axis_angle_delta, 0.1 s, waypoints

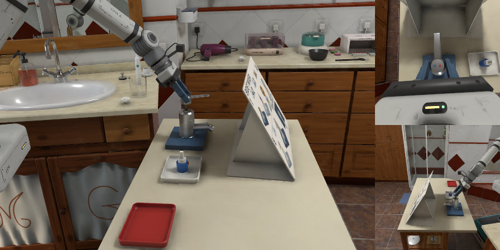R 724 135 166, 56 -14 -82, -24 -97 0, 39. Camera 589 -966 533, 11 91 -39, 99 -14 -4

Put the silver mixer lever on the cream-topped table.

position: 0.0 -5.0 2.1; rotation: -0.08 0.55 -0.83 0.7; gripper: 2.9
